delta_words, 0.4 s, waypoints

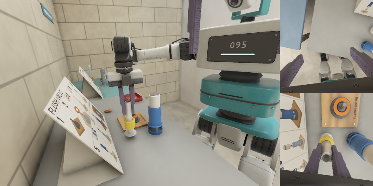R -64 253 506, -1 100 0, 97 1 24, 25. L 167 12 265, 0 100 0, -69 0 72, 128. Camera 383, -2 33 94, 100 6 0

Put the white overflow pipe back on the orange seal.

R right 2 up 63 away 62 tipaway 0 close 25 L right 0 tipaway 0
